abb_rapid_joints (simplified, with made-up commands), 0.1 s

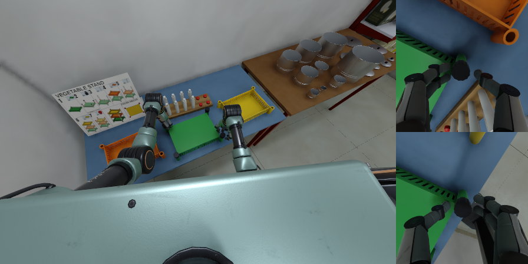R joints 7 -6 89 -6 -95 132, 456 -201 87, 0 0 -100, -67 -75 0, 43, tips 0 -31 145, 12 29 147, -12 30 147. L joints 30 -9 56 -8 -86 -132, 567 159 87, 0 0 -100, 72 69 0, 44, tips 0 31 145, 12 -30 147, -12 -30 146. Torso joints 826. Base. Camera 117 -7 827, 45 -5 -89, -11 -99 0
T_ROB_R: MoveAbsJ [6.6,-5.8,88.8,-5.9,-95.4,132.0], v10, fine, tool0;
T_ROB_R: g_MoveTo 43.1;
T_ROB_R: Set_thumb [0.0,-30.7,145.2];
T_ROB_R: Set_index [11.5,29.3,146.8];
T_ROB_R: Set_middle [-11.5,29.8,146.9];
T_ROB_L: MoveAbsJ [29.7,-8.7,55.8,-7.8,-85.7,-131.5], v10, fine, tool0;
T_ROB_L: g_MoveTo 43.7;
T_ROB_L: Set_thumb [0.0,31.2,145.4];
T_ROB_L: Set_index [11.5,-29.8,146.5];
T_ROB_L: Set_middle [-11.5,-29.5,146.0];
Set_torso [826.4];
Set_base [0.0,0.0,0.0];

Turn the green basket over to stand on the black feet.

T_ROB_R: MoveAbsJ [6.8,-6.2,93.4,-6.0,-100.1,130.5], v200, fine, tool0;
T_ROB_R: g_MoveTo 54.2;
T_ROB_R: Set_thumb [0.0,-39.2,145.2];
T_ROB_R: Set_index [11.5,37.7,146.8];
T_ROB_R: Set_middle [-11.5,37.8,146.9];
T_ROB_L: MoveAbsJ [28.9,-8.9,62.0,-7.5,-91.5,-130.8], v300, fine, tool0;
T_ROB_L: g_MoveTo 55.6;
T_ROB_L: Set_thumb [0.0,39.7,145.4];
T_ROB_L: Set_index [11.5,-38.8,146.5];
T_ROB_L: Set_middle [-11.5,-38.5,147.0];
Set_base [0.1,0.0,0.0];
